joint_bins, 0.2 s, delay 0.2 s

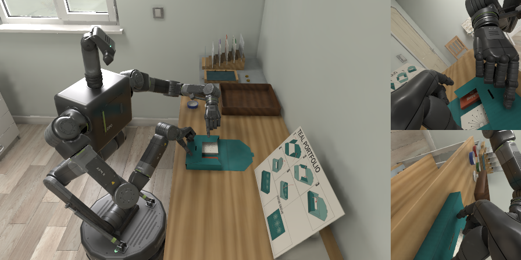R joints 49 4 -63 110 39 -71 -41, 383 171 46, 56 20 -81, -34 94 0, 64, tips 17 -9 122, 15 97 126, 6 44 75, -10 40 66, -21 39 60. L joints 25 57 -11 106 110 -65 -52, 444 240 96, 15 -41 -90, -32 84 -44, 71, tips 15 12 123, 16 -106 124, 6 -43 74, -10 -40 67, -21 -38 63. Torso joints 229. Base. Camera 771 -752 907, -30 74 -61, 93 38 1

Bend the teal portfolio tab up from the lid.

128 128 128 128 128 128 128 172 128 128 128 128 128 128 128 128 128 128 128 128 128 128 128 131 131 122 131 108 145 159 138 128 120 128 128 137 127 128 128 128 128 128 128 127 127 127 128 128 128 128
